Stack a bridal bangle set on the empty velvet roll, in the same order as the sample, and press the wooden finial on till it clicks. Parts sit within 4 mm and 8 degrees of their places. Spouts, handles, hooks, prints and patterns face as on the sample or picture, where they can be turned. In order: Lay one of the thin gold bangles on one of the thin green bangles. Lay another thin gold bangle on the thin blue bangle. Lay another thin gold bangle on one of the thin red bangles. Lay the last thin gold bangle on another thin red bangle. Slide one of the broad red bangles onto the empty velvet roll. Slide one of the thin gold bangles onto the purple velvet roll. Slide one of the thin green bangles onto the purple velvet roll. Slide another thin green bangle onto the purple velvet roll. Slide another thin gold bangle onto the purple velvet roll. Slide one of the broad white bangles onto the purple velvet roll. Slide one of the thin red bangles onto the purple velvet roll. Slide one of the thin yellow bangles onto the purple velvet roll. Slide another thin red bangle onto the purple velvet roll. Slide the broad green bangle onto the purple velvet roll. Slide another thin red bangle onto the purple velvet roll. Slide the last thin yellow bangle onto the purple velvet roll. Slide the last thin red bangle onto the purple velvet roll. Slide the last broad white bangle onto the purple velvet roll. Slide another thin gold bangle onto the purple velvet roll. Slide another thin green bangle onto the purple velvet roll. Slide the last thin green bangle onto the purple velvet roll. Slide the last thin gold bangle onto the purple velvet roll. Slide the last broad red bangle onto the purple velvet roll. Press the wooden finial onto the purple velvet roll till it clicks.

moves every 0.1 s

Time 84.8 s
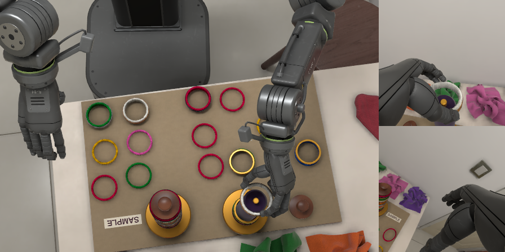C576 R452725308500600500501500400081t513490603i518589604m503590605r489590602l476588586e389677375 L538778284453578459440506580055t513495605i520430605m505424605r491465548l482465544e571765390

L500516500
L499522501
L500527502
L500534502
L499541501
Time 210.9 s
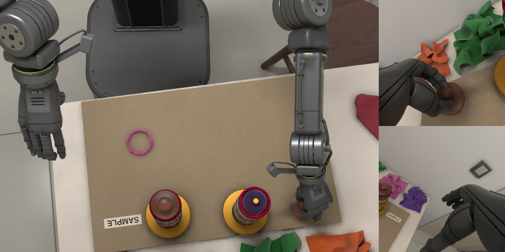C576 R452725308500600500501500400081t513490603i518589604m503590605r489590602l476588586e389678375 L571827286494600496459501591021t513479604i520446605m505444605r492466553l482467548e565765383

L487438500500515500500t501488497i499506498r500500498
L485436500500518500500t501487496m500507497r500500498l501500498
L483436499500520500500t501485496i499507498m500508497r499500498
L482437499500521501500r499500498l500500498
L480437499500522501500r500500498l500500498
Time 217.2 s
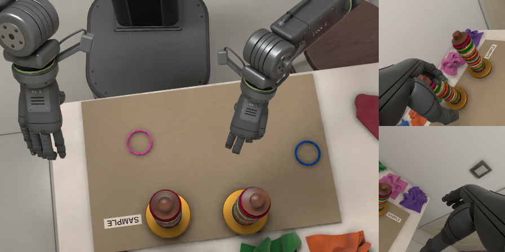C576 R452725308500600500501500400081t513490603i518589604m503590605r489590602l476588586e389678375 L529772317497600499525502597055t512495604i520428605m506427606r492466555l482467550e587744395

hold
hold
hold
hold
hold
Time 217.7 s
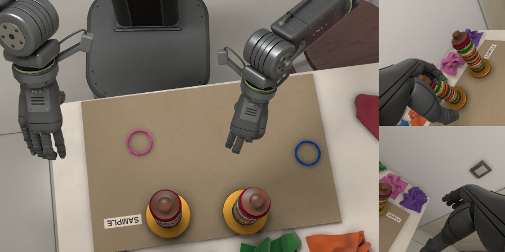C576 R452725308500600500501500400081t513490603i518589604m503590605r489590602l476588586e389678375 L529772318497600499525502597055t512495604i520428605m506427606r492466555l482467550e587744395

hold
hold
hold
hold
hold
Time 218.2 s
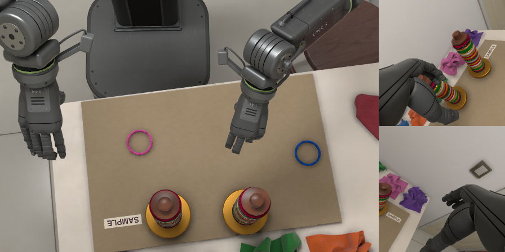C576 R452725308500600500501500400081t513490603i518589604m503590605r489590602l476588586e389678375 L529772317497600499525502597055t512495604i520428605m506427606r492466555l482467550e587744395

done
